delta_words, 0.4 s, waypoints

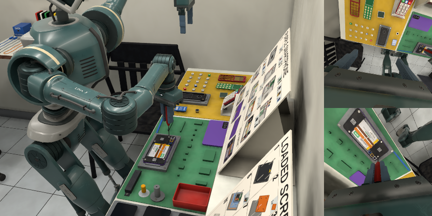R -23 659 1031, 0 100 1, -73 0 68, 14. L 70 439 1368, 0 100 0, -29 0 -96, 110. Base. Camera 759, -3 51 86, 100 7 0

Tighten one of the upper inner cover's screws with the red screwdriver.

R down 6 close 14 L right 0 B500500500
